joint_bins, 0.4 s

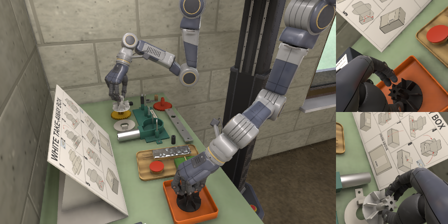R joints 58 4 -12 112 33 -95 -52, 370 -358 151, 0 0 -100, 97 26 0, 21, tips 15 29 124, 24 65 125, 6 64 125, -10 43 56, -22 41 51. L joints -25 14 30 85 20 -71 -48, 498 123 62, 0 0 -100, -77 64 0, 36, tips 15 -21 124, 24 -72 125, 7 -72 125, -10 -40 66, -22 -39 59. Torso joints 690. Base. Camera 892 385 601, -64 -57 -51, -67 74 1

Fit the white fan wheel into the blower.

128 128 128 128 128 128 128 15 128 128 128 128 128 128 128 128 128 128 128 128 128 128 128 114 116 117 165 128 106 147 72 128 125 128 128 131 128 128 130 128 128 128 129 128 128 129 128 128 128 128
